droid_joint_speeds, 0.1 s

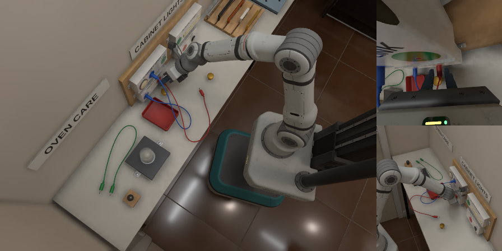R joints 17 21 116 62 27 -46, 620 -83 54, 55 24 -80, -28 -85 -45, 26. Torso joints 411. Base. Camera 440 406 1036, 2 -32 -95, -96 -26 6

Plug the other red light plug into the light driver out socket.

[0.04, -0.13, 0.08, -0.09, 0.05, 0.07, 0.77, 0.000, 0.000, 0.000, 0.00]
